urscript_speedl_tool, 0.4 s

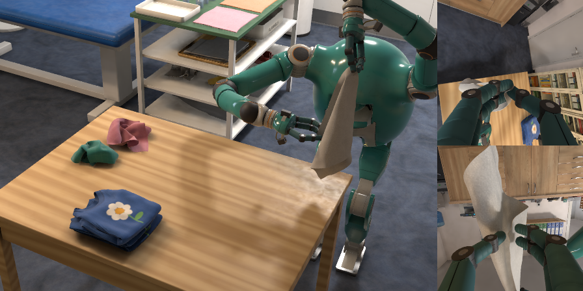R 337 1006 1607, 89 6 -44, 45 -1 89, 14, tips 0 -15 145, 12 15 146, -12 16 146. L 403 763 1578, -2 71 -70, -52 -60 -60, 0, tips 0 3 142, 12 -4 144, -12 -7 145. Base. Camera 1978, 1 55 84, 100 -2 0

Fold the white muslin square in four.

speedl(in_tool([0.000, 0.000, 0.000, 0.00, 0.00, 0.00]), a=5) # right
rq_move(255) # right
set_thumb([0.000, 0.017, -0.006]) # right
set_index([0.000, -0.014, -0.004]) # right
set_middle([0.000, -0.017, -0.004]) # right
speedl(in_tool([0.000, 0.000, 0.000, 0.00, 0.00, 0.00]), a=5) # left
rq_move(255) # left
set_thumb([0.000, 0.000, 0.000]) # left
set_index([0.000, 0.000, 0.000]) # left
set_middle([0.000, 0.000, 0.000]) # left
set_base([0.000, 0.000, 0.000])
